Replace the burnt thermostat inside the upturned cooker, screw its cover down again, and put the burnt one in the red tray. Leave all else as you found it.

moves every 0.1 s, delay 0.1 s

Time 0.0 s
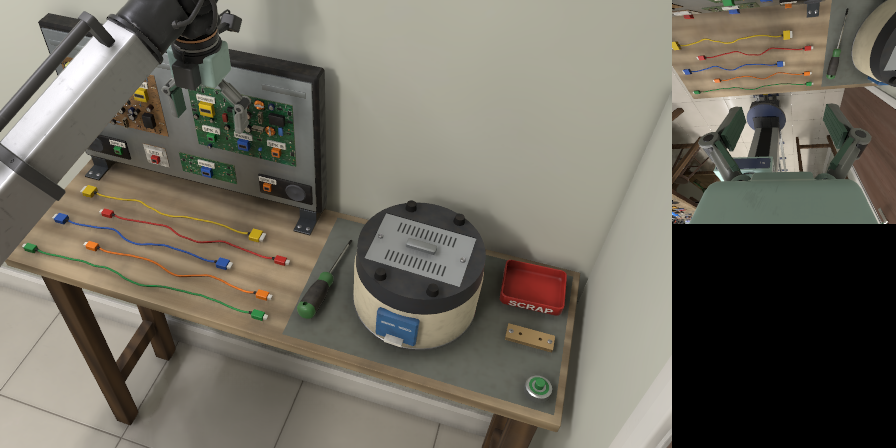C547 R452664455500600500593500463096e437617438

hold
B505500500
B517501500
B530501500
B534501500
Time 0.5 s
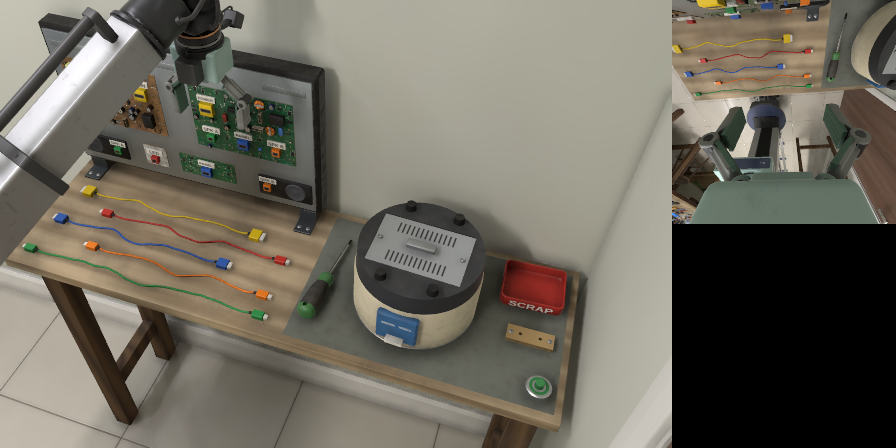C547 R453663459500600500593500463096e438617440

B526501500
B512501500
hold
hold
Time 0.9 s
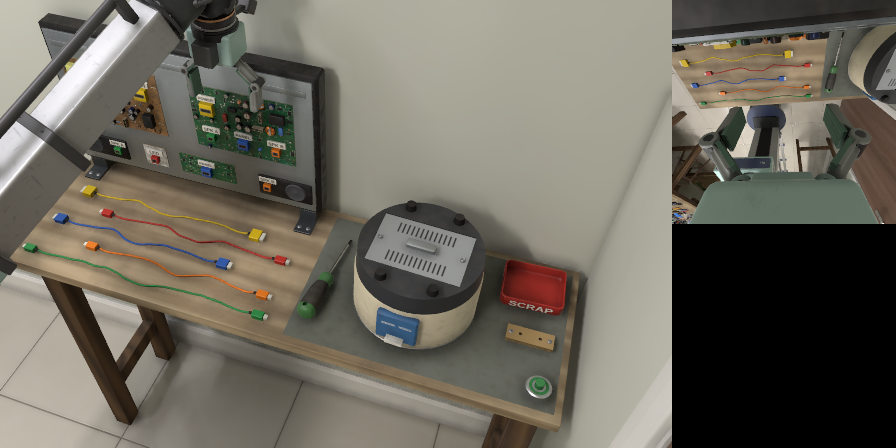C547 R456664468500600500593500463096e442617451

hold
hold
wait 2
R503507496503507502460
R507515490507515503460
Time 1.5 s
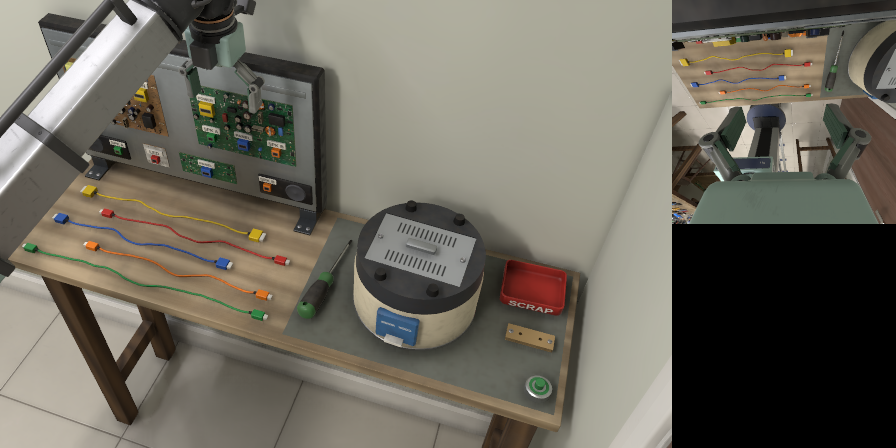C547 R456664468500600500593500463096e441617450

R513527482513526507460
R517536476517535510500
R521543471521545514474
R523547469523551518500
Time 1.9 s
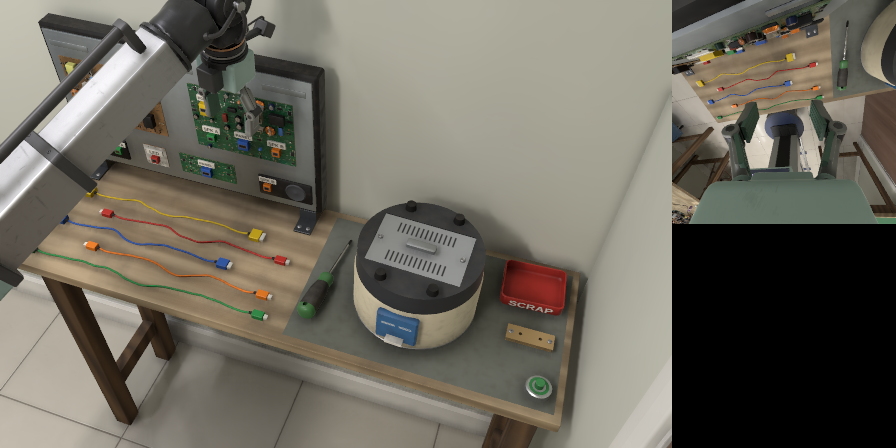C547 R460671463495599512580511442056e446624439

R524548467523554522500
R524547468523555525500
R523546468522555527500
R523545469522554529500
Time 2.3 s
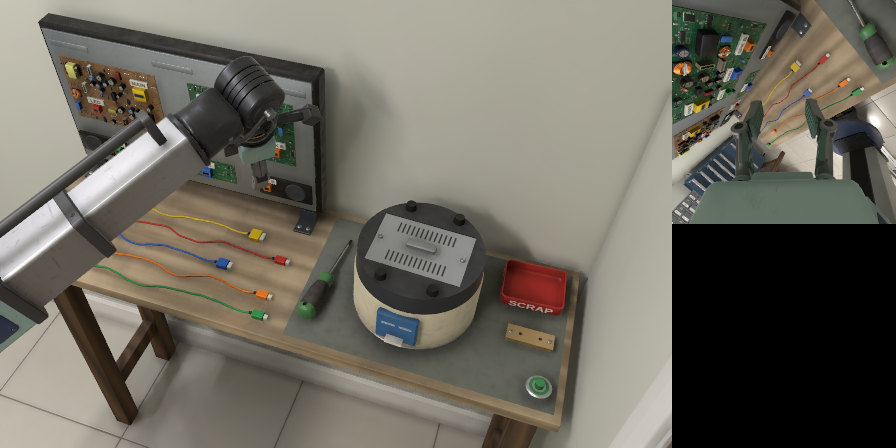C547 R467687452490590543528544415054e453643414

R523544470522553531500
R523542470522552533500
R522541471522551534500
R522540471522550535500
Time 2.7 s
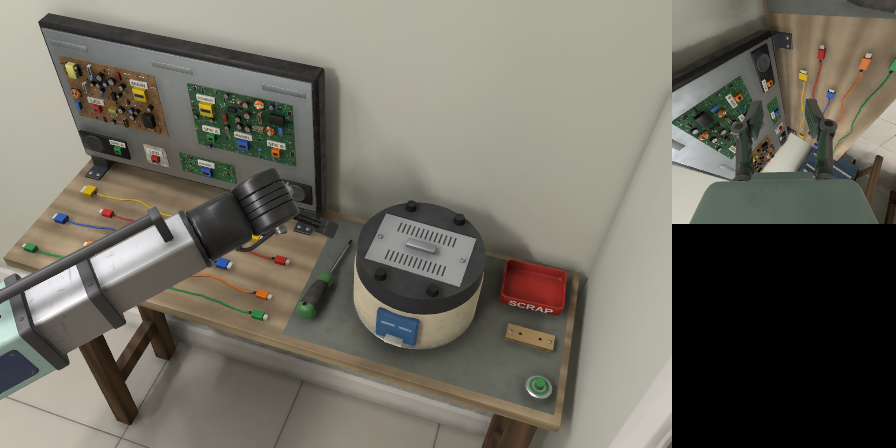C547 R475702442497572569459562433054e455665391

R521539473523549536500
R519537475523548537500
R517534478524545536500
R515531480524542535500
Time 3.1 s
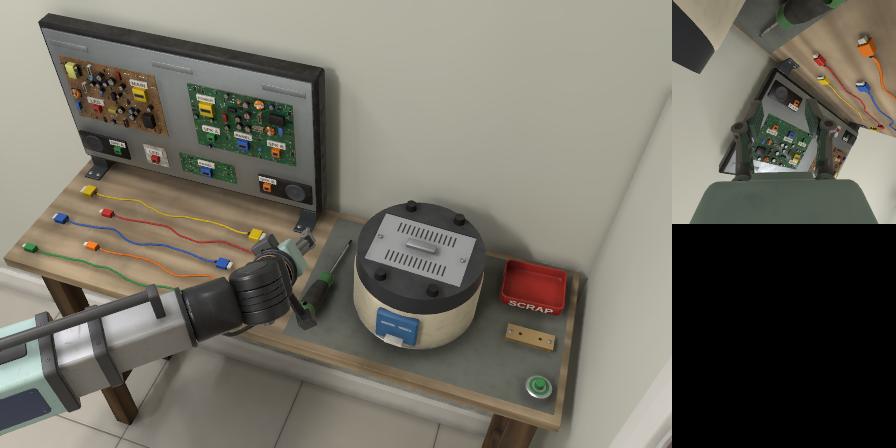C547 R482715433516553583412545488054e450685376

R513533482521536530500
R511535485517529524500
R507534490510519515500
R504530495
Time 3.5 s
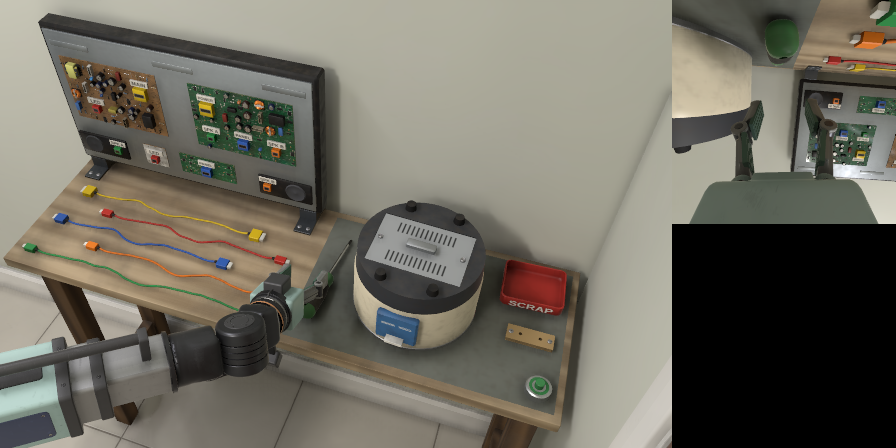C547 R486726427536540584407508536054e443700370

R501520499
hold
R500503500500500500500
hold
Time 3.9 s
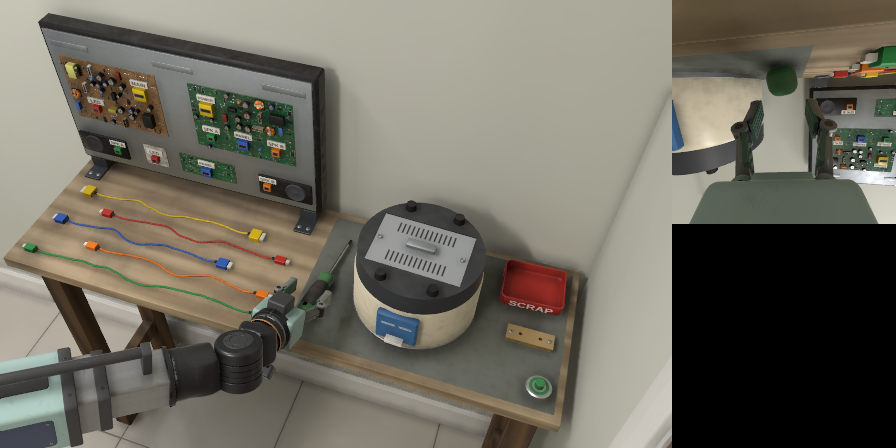C547 R487734425541539583410500544054e441707370

R500500500
hold
R501505502
R503514506
R504521508
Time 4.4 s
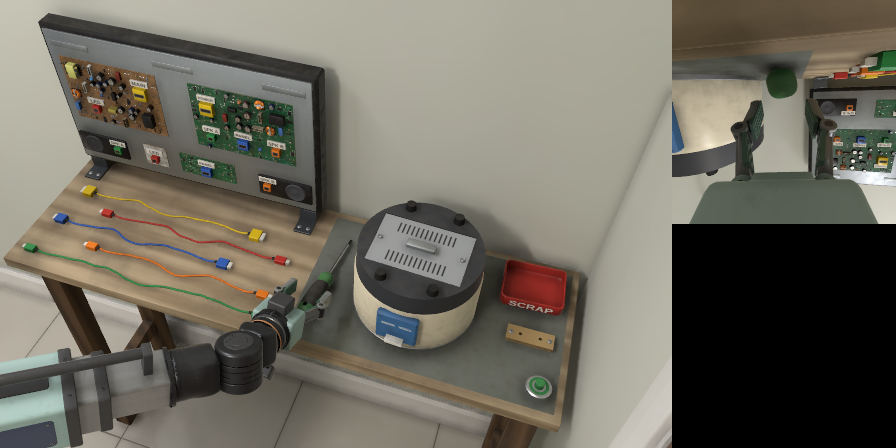C547 R488735426541539583410500544054e441707370

R504524508
R502519505
R501511502
hold
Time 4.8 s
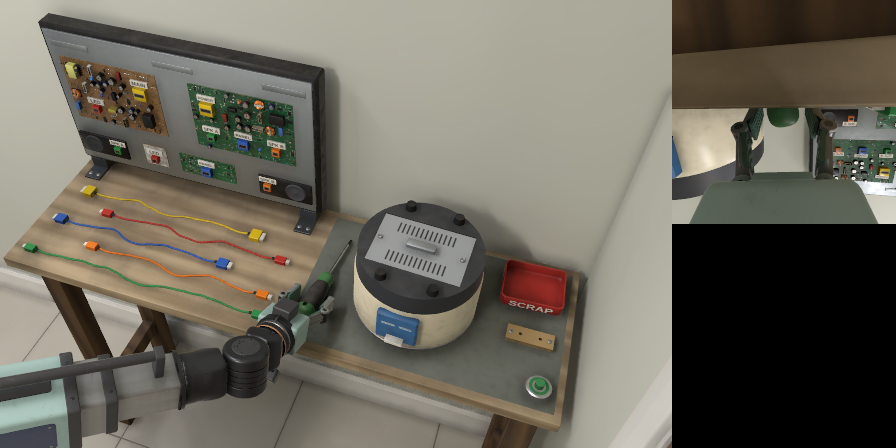C547 R489742428541539583410500544055e443713372

hold
hold
R500500500500500500460
R500500500500500500460
R500500500500500500460
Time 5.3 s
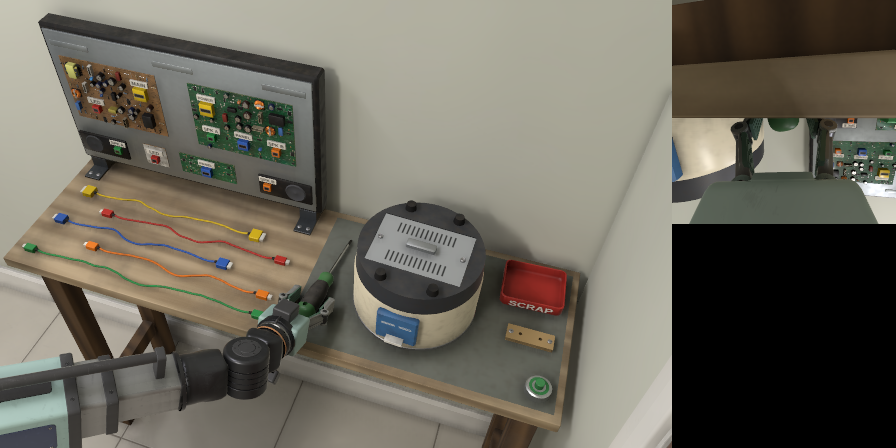C547 R489743428541539583410500544054e443714372

R500500500500500500460
R500500500500500500467
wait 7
R500499501
R500495501e500495501
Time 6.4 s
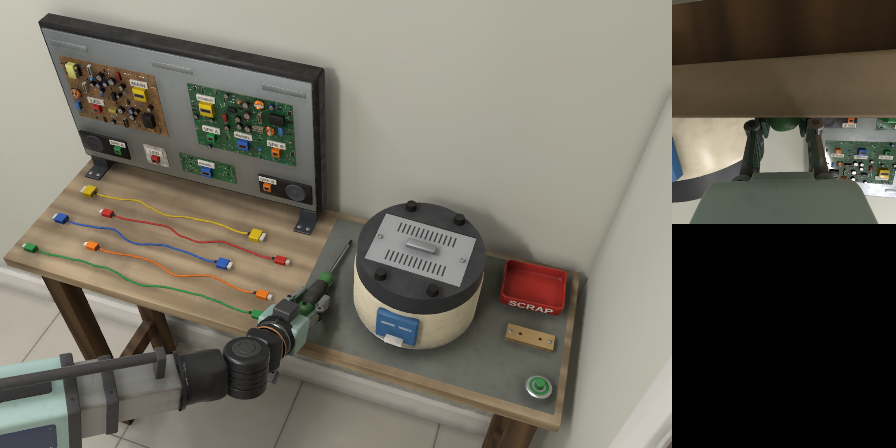C547 R489743428541539583410500544032e443714372

R500489500e500489500
R500483500e500483500
R500477499e500477500
R500471500e500472500
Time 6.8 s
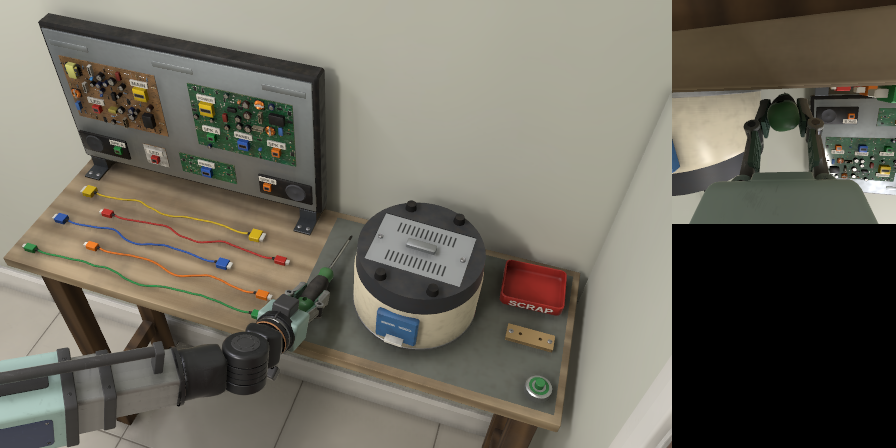C547 R489739428541539583410500544032e443711372

R500469500e499470500
R500469500e500470500
R500472500e500472500
R500471500e500472499
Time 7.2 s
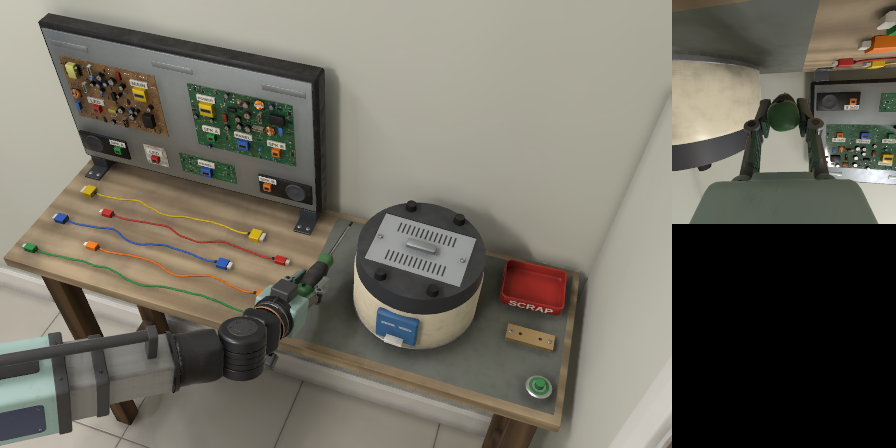C547 R489729428541539583410500544032e443702372

R500473500e500473500
R500471500e500471500
R500471500e500471500
R500471500e500471500
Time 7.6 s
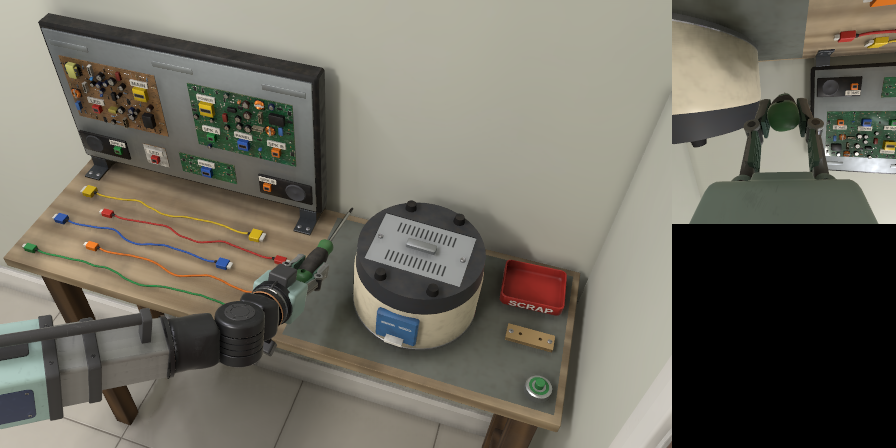C547 R489719428541539583410500544032e443692372

R500472500e500472500
R500471500e500471500
R500470500e500470500
R500470500e500470500
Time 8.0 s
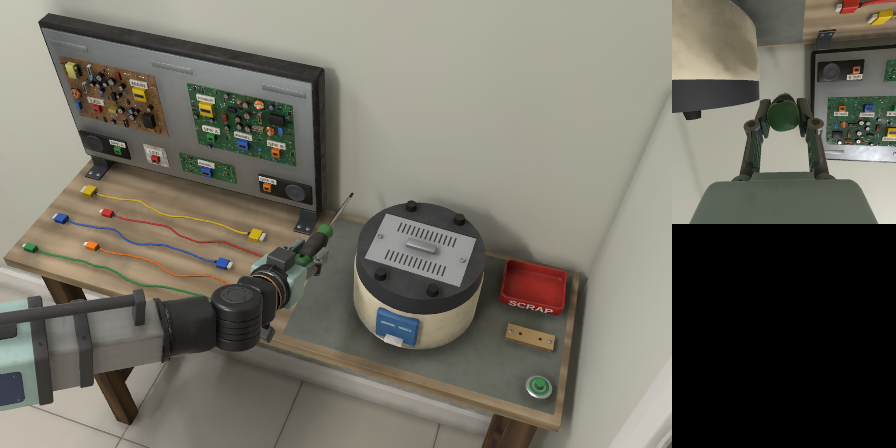C547 R489709428541539583410500544032e443682372

R500471500e500471500
R500471500e500471500
R500470500e499471500
R500472500e500472500
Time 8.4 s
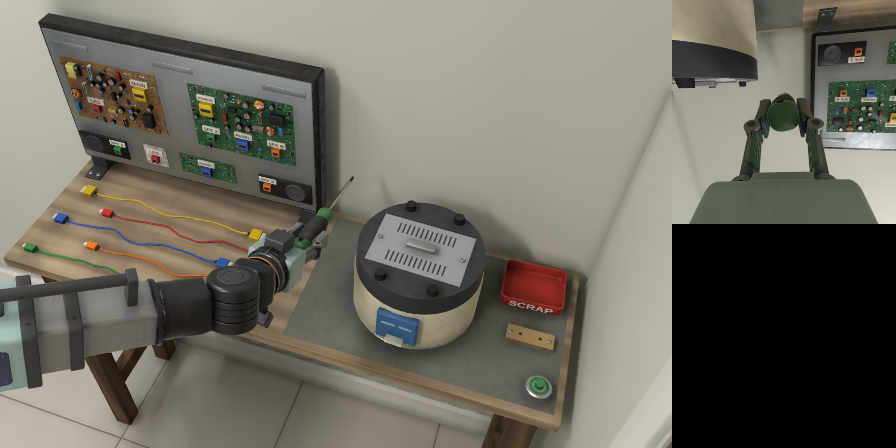C547 R489699428541539583410500544032e443672372

R500476500e500475500
R500483500
R500490500e500490499
hold
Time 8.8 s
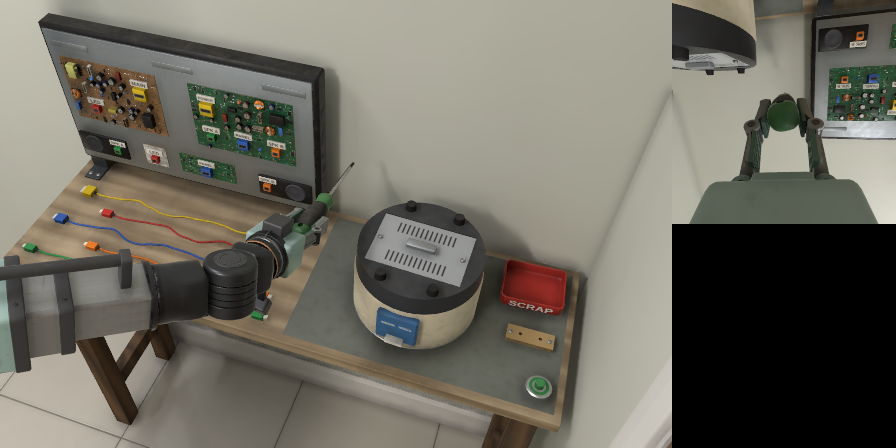C547 R489692428541539583410500544032e443664372

R500497500
hold
hold
R508495493498495501500
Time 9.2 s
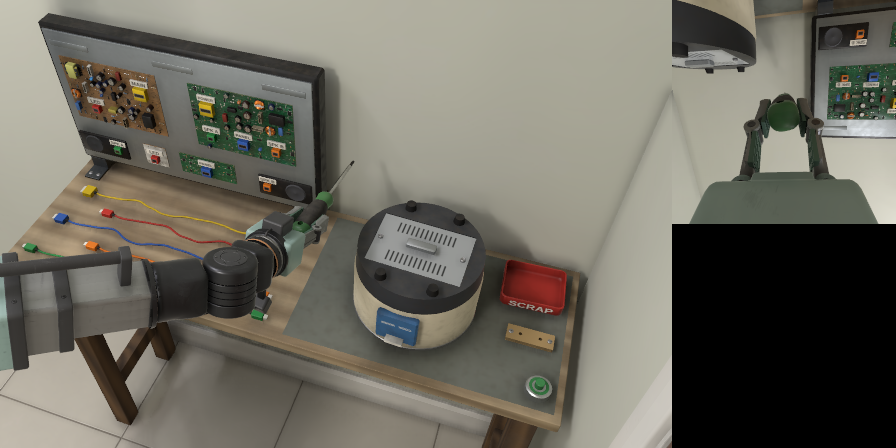C547 R489691428541539583410500544032e443663372

R519491487495490503500
R533484479489483507500
R543477475483478510500
R548468476475477513500
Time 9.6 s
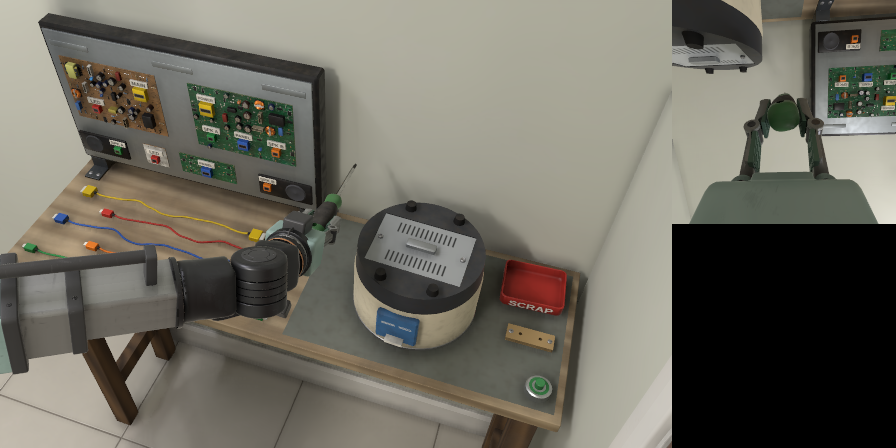C547 R495688424528547584405499532032e453658369

R550461481468479516500
R547454493460484518500
R541450506453491519500
R532450523446500518500
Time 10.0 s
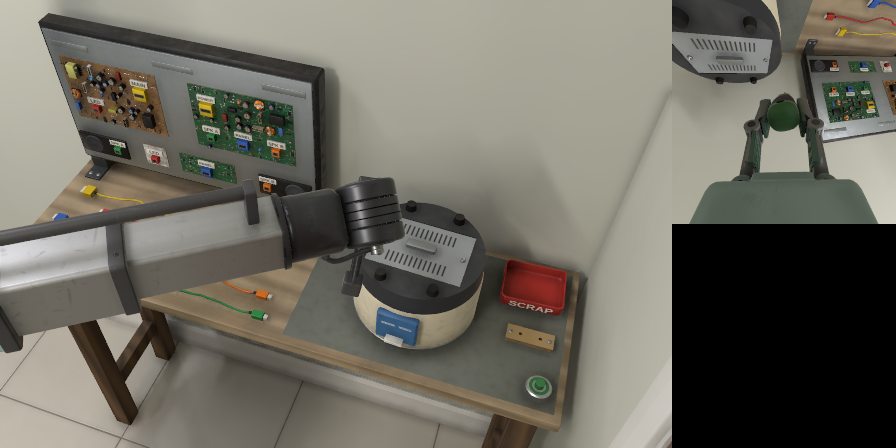C547 R511675418498577563401488512032e485635372

R523455537442509515500
R514468544443517510500
R507482545447521505500
R502497540457520500500
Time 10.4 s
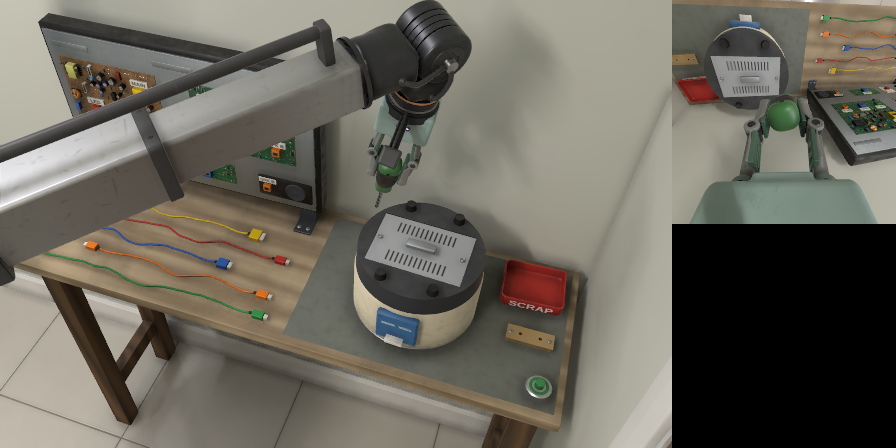C547 R519662429484599506407483532032e505610409

R500507534467516498500
R499514522480510498500
R499517511
R500513503
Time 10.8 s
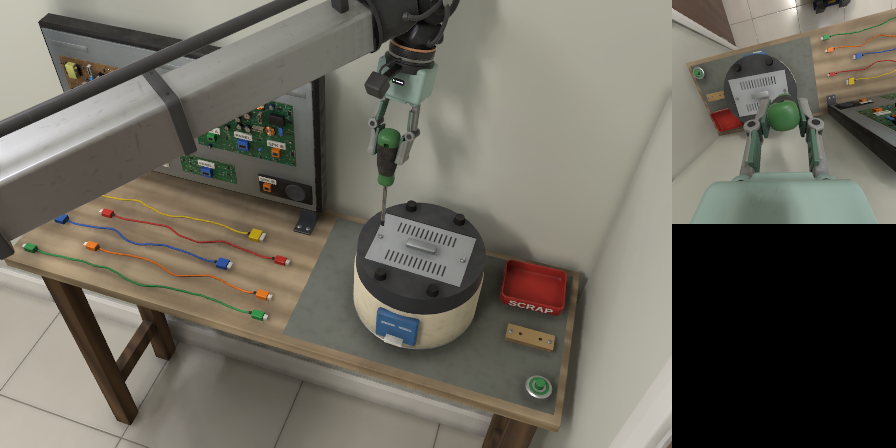C547 R520664439483595472414499551032e508612440

hold
hold
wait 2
R498503500
R497506500
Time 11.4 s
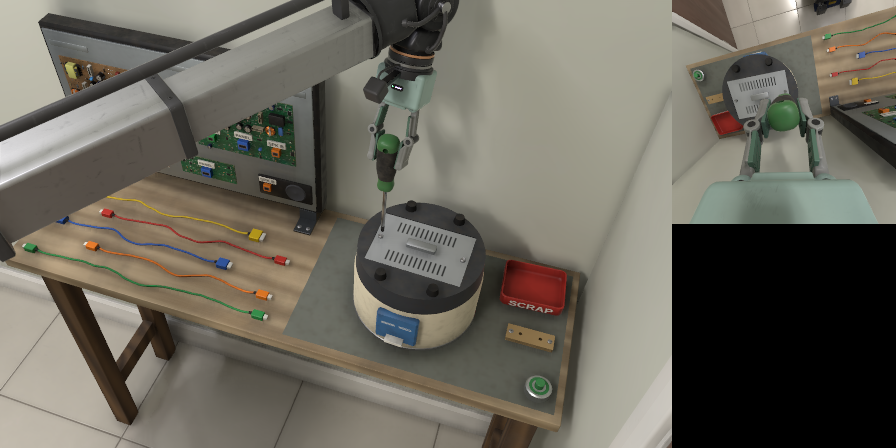C547 R520667439483594472414500552032e509615442

R497508500
R499508500500496500500
R499506500500476500500
R498503500500452500500
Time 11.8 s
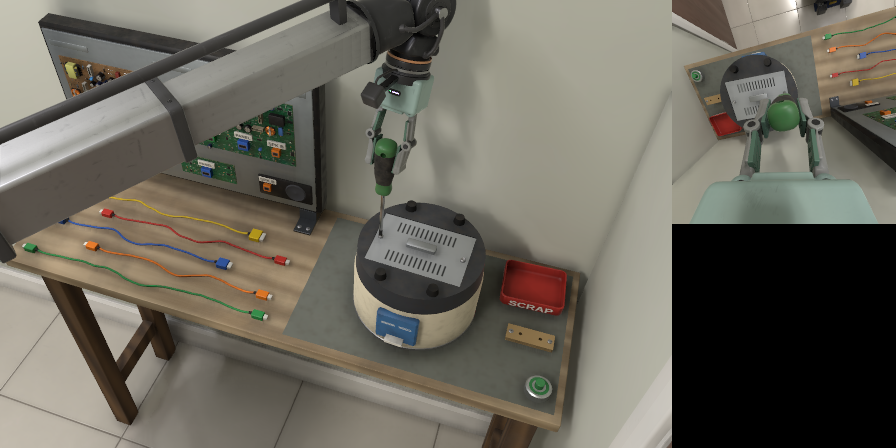C547 R519669439483594471414500551032e508617442

R498503500500434500500
R498503499500426500500
R499503499500424501500
R499503499500424501500
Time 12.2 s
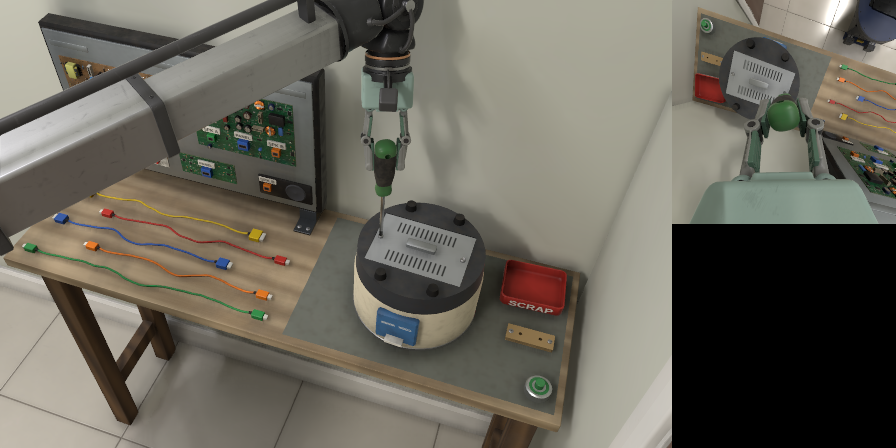C547 R518669439504594467400501491032e496618443

R500503499500424501500
R500503499500424501500
R500503499500424500500
R500503499500426500500
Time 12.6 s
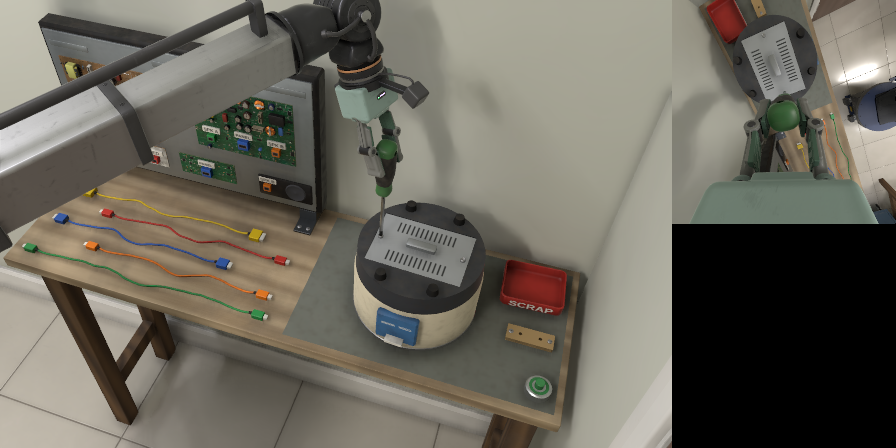C547 R518669439527594482443500418032e482618435

R500503499500427500500
R501503500500429500500
R501503500500430500500
R501503500500431500500
